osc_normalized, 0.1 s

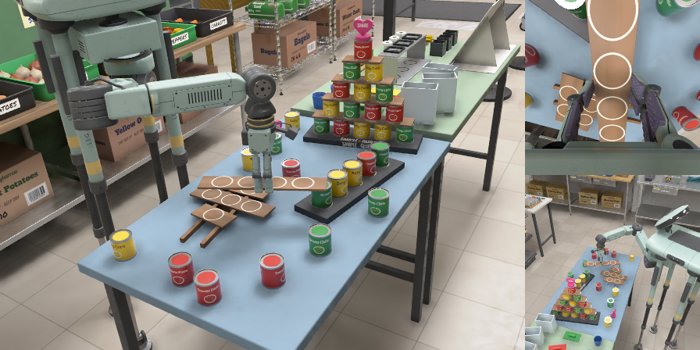R 647 155 124, 0 0 -100, 75 -66 0, 57. Base. Camera 1637 -418 769, -76 43 -48, 53 84 -8

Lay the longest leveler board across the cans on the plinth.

[0.002, 0.114, 0.008, -0.002, 0.002, 0.120, 0.20, 0.000, 0.000, 0.000]
